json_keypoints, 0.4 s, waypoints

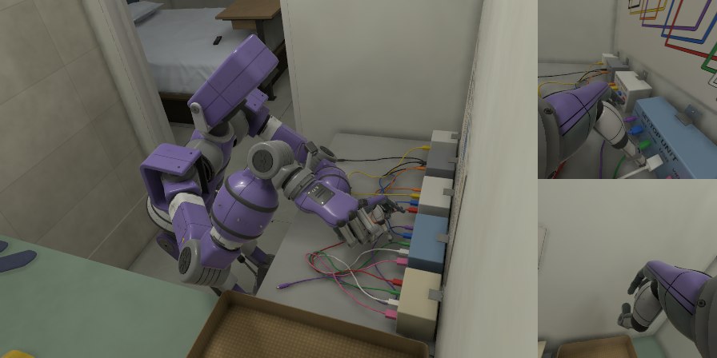R 607 -368 447, 46 -6 -89, 78 -45 43, 10, tips 17 29 107, 18 65 108, 7 43 74, -10 41 66. L 614 35 99, 69 -6 -72, -13 -99 -4, 72, tips 15 12 123, 15 -105 124, 6 -44 74, -10 -40 66. Base. Camera 724 -865 1015, -39 68 -62, 91 38 -15
{"right": {"points": [552.0, -361.0, 553.9, 595.0, -361.1, 440.8, 618.5, -374.7, 453.8], "thumb": [17.5, 28.9, 106.7], "index": [17.5, 64.9, 107.6], "middle": [6.6, 43.3, 74.4], "ring": [-10.3, 40.6, 65.7]}, "left": {"points": [530.8, 41.5, 185.6, 608.0, -10.9, 97.3, 619.6, 80.0, 101.2], "thumb": [14.8, 12.4, 122.9], "index": [15.1, -104.7, 124.0], "middle": [6.1, -44.0, 74.1], "ring": [-9.9, -39.9, 65.5]}, "base": [0.0, 0.0, 0.000]}

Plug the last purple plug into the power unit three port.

{"right": {"points": [552.0, -360.7, 554.2, 594.9, -360.7, 441.1, 618.6, -374.4, 454.2], "thumb": [17.4, 28.1, 106.3], "index": [17.4, 65.5, 108.1], "middle": [6.6, 43.3, 74.6], "ring": [-10.3, 40.7, 64.9]}, "left": {"points": [505.8, 43.8, 193.8, 565.8, -15.6, 102.3, 593.6, 44.8, 105.6], "thumb": [15.7, -6.1, 120.9], "index": [15.2, -87.1, 120.6], "ring": [-9.9, -39.9, 65.2]}}
